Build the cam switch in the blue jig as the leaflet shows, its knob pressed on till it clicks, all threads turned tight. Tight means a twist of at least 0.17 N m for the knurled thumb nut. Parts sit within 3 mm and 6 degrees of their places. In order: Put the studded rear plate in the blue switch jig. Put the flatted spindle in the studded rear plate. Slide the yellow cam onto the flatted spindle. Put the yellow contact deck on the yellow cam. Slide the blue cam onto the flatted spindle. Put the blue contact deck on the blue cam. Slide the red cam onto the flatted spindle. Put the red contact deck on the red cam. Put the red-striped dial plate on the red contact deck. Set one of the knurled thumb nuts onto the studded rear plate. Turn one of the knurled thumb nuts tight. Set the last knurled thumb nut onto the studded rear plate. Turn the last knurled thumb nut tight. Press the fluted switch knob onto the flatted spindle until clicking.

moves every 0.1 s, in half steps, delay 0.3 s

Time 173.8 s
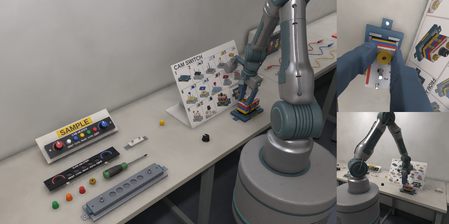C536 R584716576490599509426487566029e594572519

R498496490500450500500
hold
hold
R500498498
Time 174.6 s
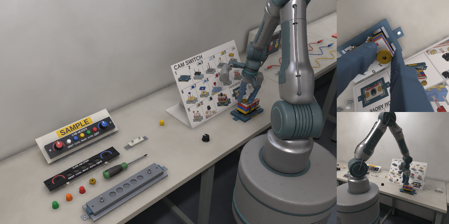C536 R583716573487599501401487510029e595572520

R506498508500606500500
R508498506500606500493
R508498506500602498504
R510498504500598498500
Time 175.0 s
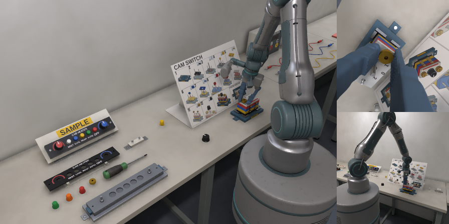C536 R584716575489599507417487554023e595572519

R510498502500596500500
R510498500502596500500
R510498498502596498500
R510498496500596498500
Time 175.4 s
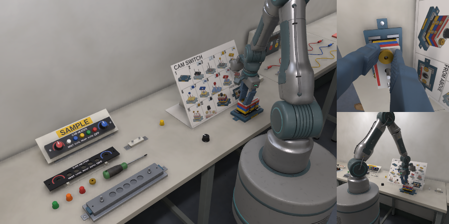C536 R586716576497599512476487596023e593571518

R510498494502600500500
R510498492502604500500
R508498494500574500500
R504498496500530498500
